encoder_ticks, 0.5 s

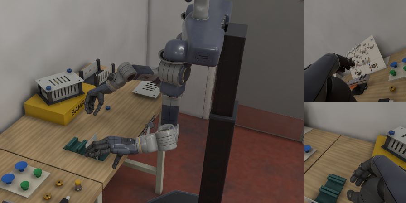R joints -14 29 -46 95 -4 -75 80, 445 164 1007, 6 53 -85, 99 -10 1, 15, tips 15 32 125, 21 62 125, 4 62 125, -12 62 122, -27 64 110. L joints 73 4 25 116 72 -87 -59, 262 519 1076, 61 21 -77, -72 -26 -64, 96, tips 15 12 123, 21 -106 124, 4 -106 125, -13 -107 122, -28 -104 102. Torso joints 680. Base. Camera -155 1536 2009, 20 -82 -54, -97 -25 4
1893,2381,1524,3130,1998,1198,2957,15,15,32,125,21,62,125,4,62,125,-12,62,122,-27,64,110,2882,2090,2332,3363,2865,1055,1372,96,15,12,123,21,-106,124,4,-106,125,-13,-107,122,-28,-104,102,680,0,0,2048

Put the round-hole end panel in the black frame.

1705,2492,1511,2932,1972,1235,3137,15,15,32,125,21,61,125,4,62,125,-12,62,122,-27,64,109,2882,2088,2332,3363,2866,1056,1371,96,15,12,123,21,-106,124,4,-106,125,-13,-107,122,-28,-104,102,681,0,0,2048
